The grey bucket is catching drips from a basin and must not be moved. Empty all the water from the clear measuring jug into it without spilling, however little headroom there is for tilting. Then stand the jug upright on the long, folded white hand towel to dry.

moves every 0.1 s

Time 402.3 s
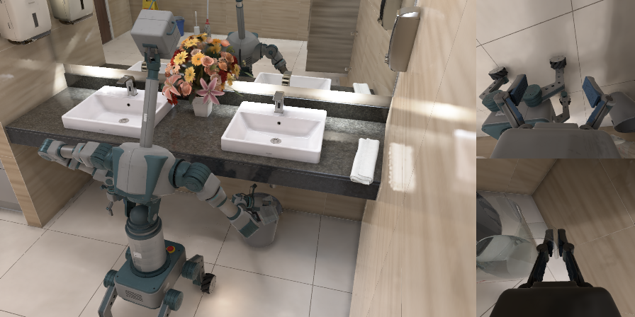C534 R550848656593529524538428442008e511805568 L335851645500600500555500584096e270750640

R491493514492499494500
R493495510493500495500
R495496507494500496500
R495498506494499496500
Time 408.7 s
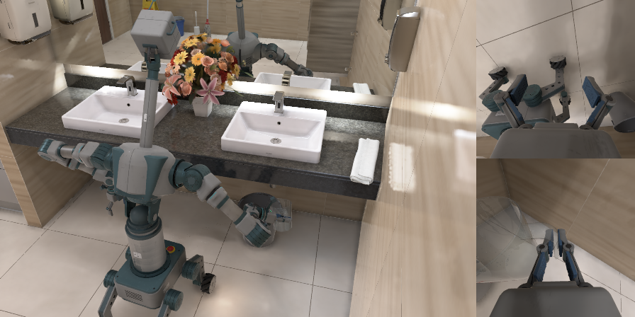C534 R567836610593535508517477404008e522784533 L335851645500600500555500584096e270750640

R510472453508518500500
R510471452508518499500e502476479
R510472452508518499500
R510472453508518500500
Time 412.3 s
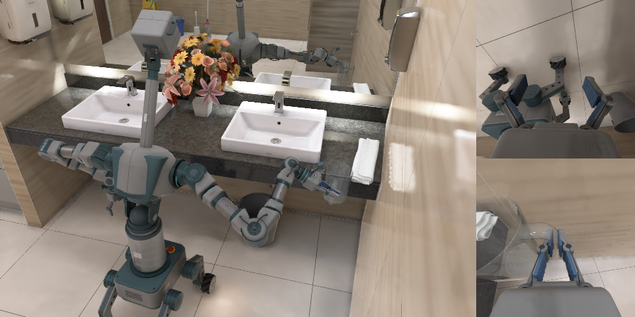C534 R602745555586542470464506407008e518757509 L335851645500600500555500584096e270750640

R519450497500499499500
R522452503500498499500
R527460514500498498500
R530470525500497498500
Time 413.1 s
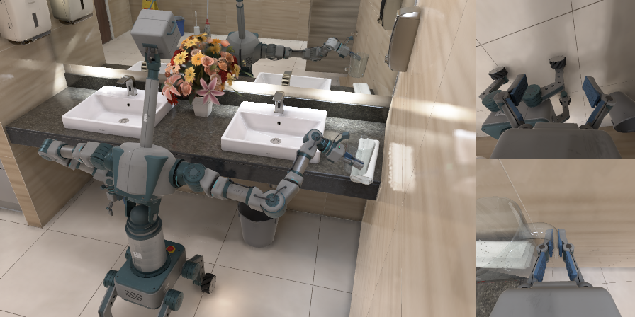C534 R627722574588542475471506405008e537740533 L335851645500600500555500584096e270750640

R529500543500496499500
R529500543501497499500
R529499543501497499500
R528499542500496499500
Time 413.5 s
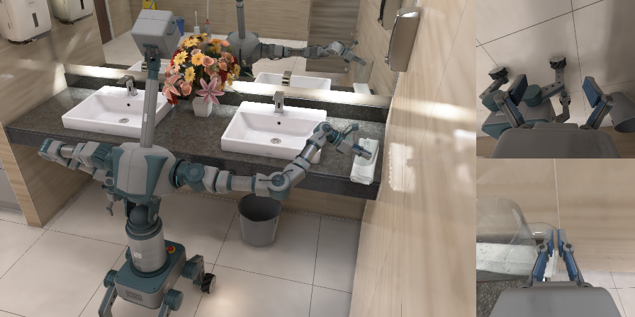C534 R641723593588542479474506404008e542731550 L335851645500600500555500584096e270750640

R524504537e506488543
R519509530500497499500
R511513517
R503512505501499499500
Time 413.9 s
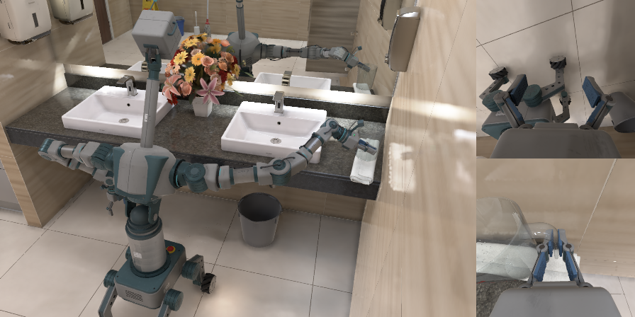C534 R650727607589541482478505403008e543727565 L335851645500600500555500584096e270750640

R499507498
hold
R498498500
hold
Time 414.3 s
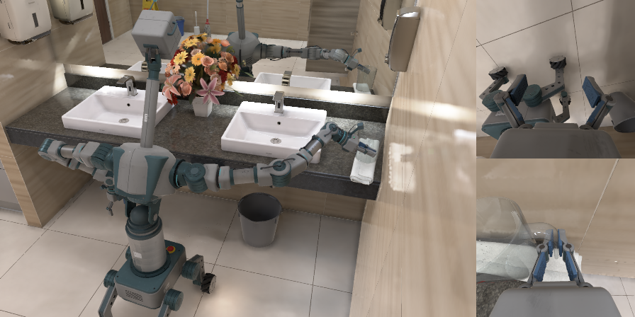C534 R650730607589541482478506403008e543728564 L335851645500600500555500584096e270750640

hold
hold
R497497499
R497496499
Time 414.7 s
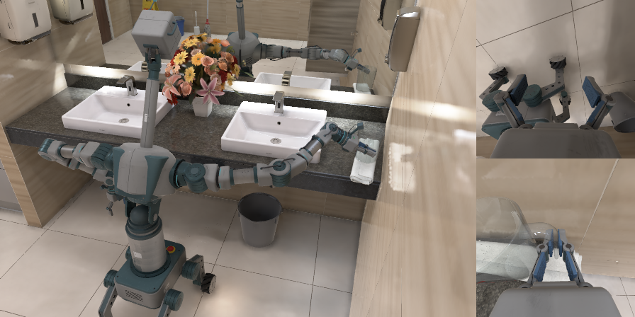C534 R650730607589541482478506403008e543728564 L335851645500600500555500584096e270750640

hold
hold
hold
R498499500
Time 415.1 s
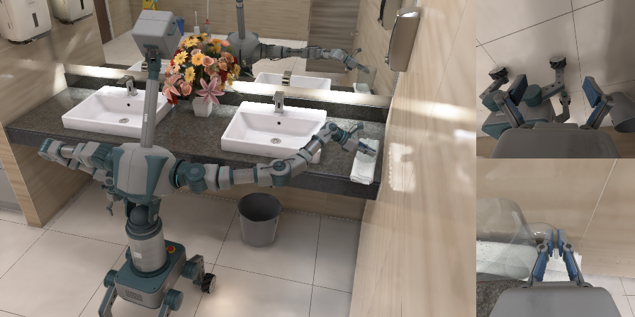C534 R650729606589541482478506403008e543728564 L335851645500600500555500584096e270750640

R498501500
R498502499
R498503499
R498503499
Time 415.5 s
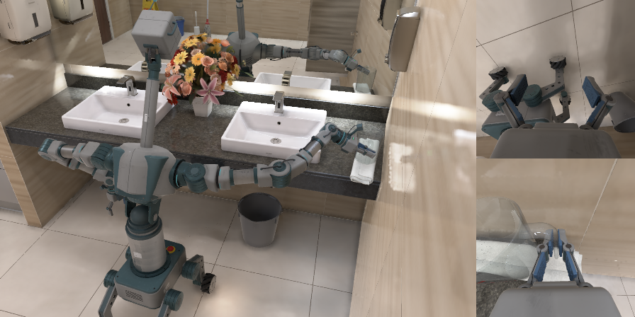C534 R650731607589541482478506403008e543729563 L335851645500600500555500584096e270750640

R499503499
R499503499
R498502499
R498502499
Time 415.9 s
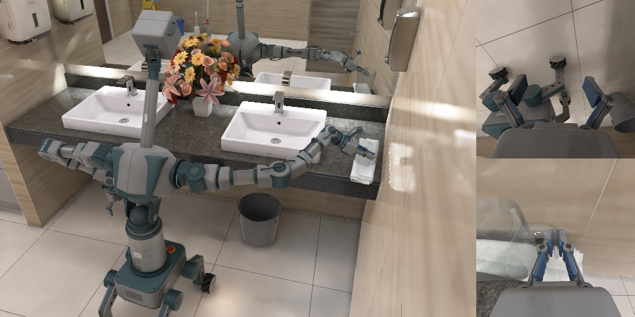C534 R650734607589541482478506403008e544729562 L335851645500600500555500584096e270750640

R498503499
R499497499
hold
R499497500
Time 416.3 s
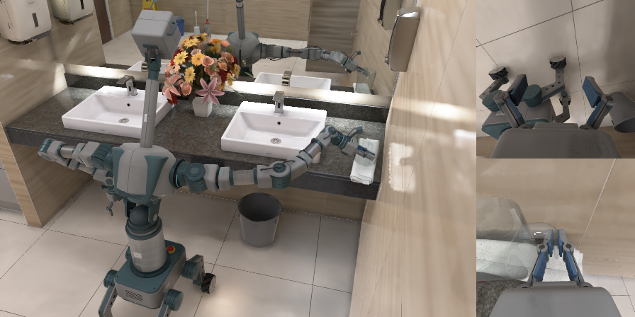C534 R650734606589541483478507403008e544729562 L335851645500600500555500584096e270750640

hold
hold
hold
R499498500500500500521
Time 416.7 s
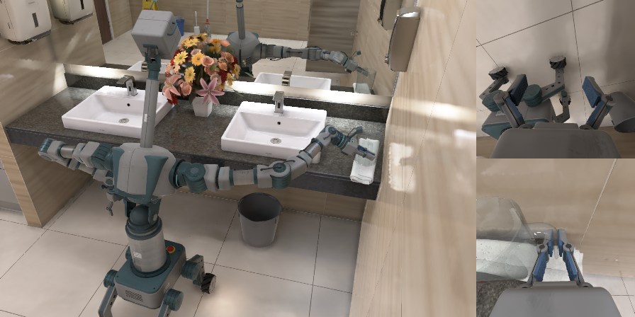C534 R650734606589541483478506403008e544729562 L335851645500600500555500584096e270750640

hold
hold
hold
R498497499
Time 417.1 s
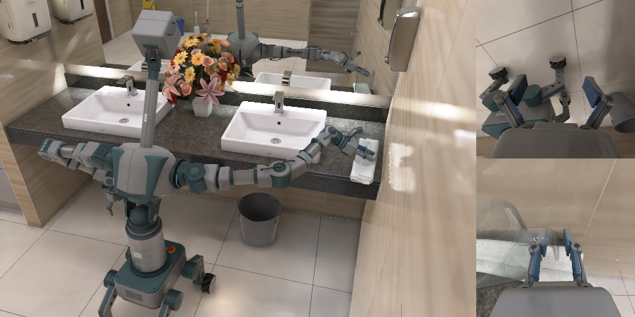C534 R650734607589541482478506403029e544729562 L335851645500600500555500584096e270750640

R491495501
R481492503
R473488504
R467485505
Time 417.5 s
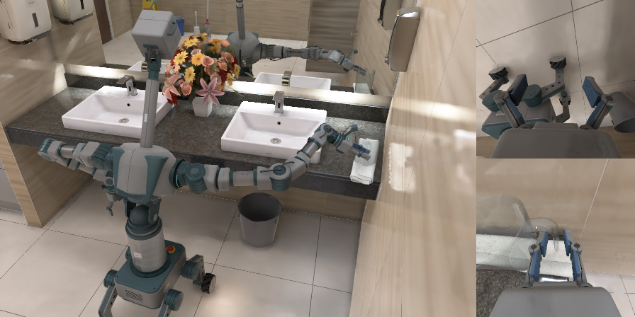C534 R643732608590541483478506403029e543730558 L335851645500600500555500584096e270750640

R462481504
R459475501
R460473499
R464474500
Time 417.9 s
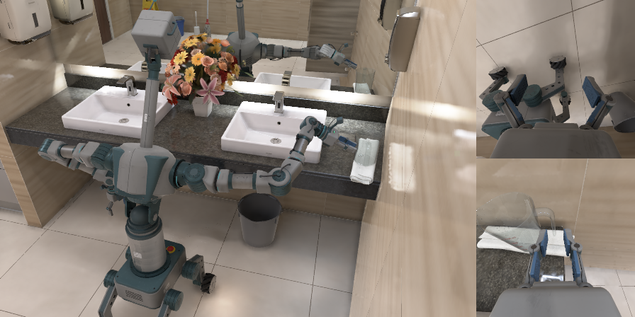C534 R626723609590541483479506402029e542731552 L335851645500600500555500584096e270750640

R472480500
R480486499
R488491499
hold
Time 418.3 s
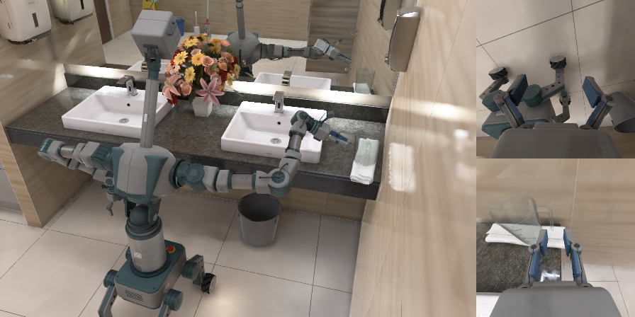C534 R617717609590541483479506403029e542730551 L335851645500600500555500584096e270750640

hold
hold
hold
hold
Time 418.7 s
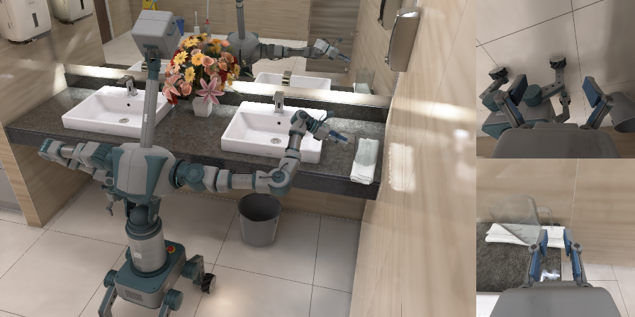C534 R617717609589541482478506403029e542730551 L335851645500600500555500584096e270750640

hold
hold
hold
hold
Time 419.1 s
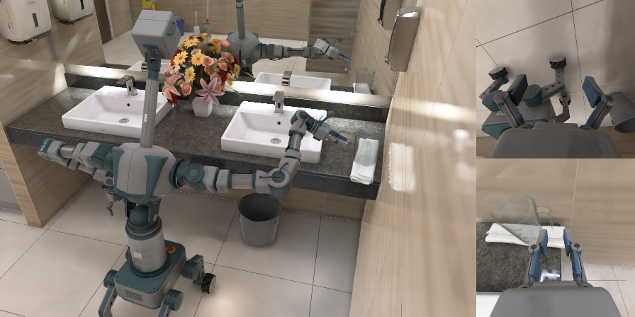C534 R617717609589541482478506403029e542730551 L335851645500600500555500584096e270750640

hold
hold
hold
hold
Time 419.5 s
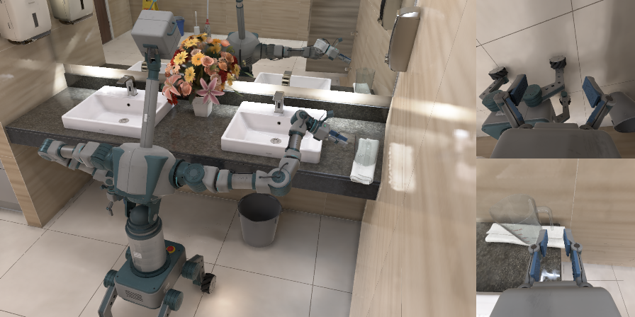C534 R617717609589541482478506403029e542730551 L335851645500600500555500584096e270750640

hold
hold
hold
hold
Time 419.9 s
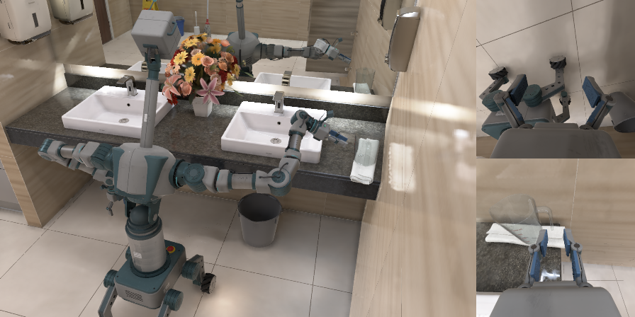C534 R617717609589541482478506403029e542730551 L335851645500600500555500584096e270750640

done
